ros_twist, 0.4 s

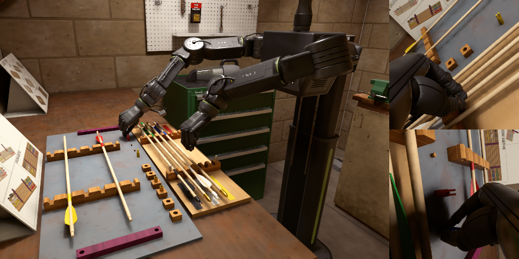R 714 -202 26, 25 -43 -87, 86 50 0, 0, tips 13 30 105, 13 48 106, 6 37 59, -8 34 52, -18 33 48. L 585 136 82, 0 0 -100, -100 0 0, 0, tips 12 -35 105, 20 -42 105, 5 -42 105, -8 -35 51, -18 -34 46. Base. Camera 917 848 445, -41 -84 -36, -90 43 1

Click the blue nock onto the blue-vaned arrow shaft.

right_twist: {linear: {x: -0.029, y: -0.016, z: 0.096}, angular: {x: 0.21, y: 0.01, z: -0.04}}
right_gripper: {position: 0.000}
right_thumb: {thumb_x: -0.002, thumb_y: -0.003, thumb_z: 0.000}
right_index: {index_x: 0.000, index_y: 0.000, index_z: 0.000}
right_middle: {middle_x: 0.000, middle_y: 0.000, middle_z: 0.000}
right_ring: {ring_x: 0.000, ring_y: 0.001, ring_z: -0.003}
right_little: {little_x: -0.002, little_y: 0.002, little_z: -0.003}
left_twist: {linear: {x: -0.001, y: 0.001, z: -0.036}, angular: {x: 0.02, y: -0.01, z: 0.00}}
left_gripper: {position: 0.000}
left_thumb: {thumb_x: 0.000, thumb_y: 0.000, thumb_z: 0.000}
left_index: {index_x: 0.000, index_y: 0.000, index_z: 0.000}
left_middle: {middle_x: 0.000, middle_y: 0.000, middle_z: 0.000}
left_ring: {ring_x: 0.000, ring_y: 0.000, ring_z: 0.000}
left_little: {little_x: 0.000, little_y: 0.000, little_z: 0.000}
cmd_vel: {linear: {x: 0.000, y: 0.000}, angular: {z: 0.000}}
